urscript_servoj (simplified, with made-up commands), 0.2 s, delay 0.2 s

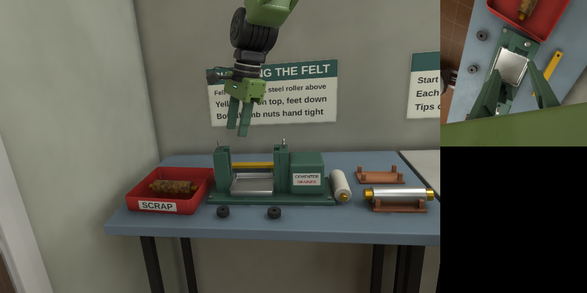R joints -7 43 86 17 45 79, 968 168 174, 10 22 -97, 99 11 12, 46. Torso joints 594. Base. Camera 246 452 411, 90 -30 -33, -34 -93 -9
servoj([-0.1290, 0.7564, 1.5002, 0.2949, 0.7818, 1.3789])
rq_move(141)
set_torso([0.594])
set_base([0.000, 0.000, 0.0000])

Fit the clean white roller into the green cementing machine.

servoj([-0.0322, 0.6884, 1.6225, 0.3322, 0.7796, 0.9553])
set_base([0.000, 0.000, -0.0004])
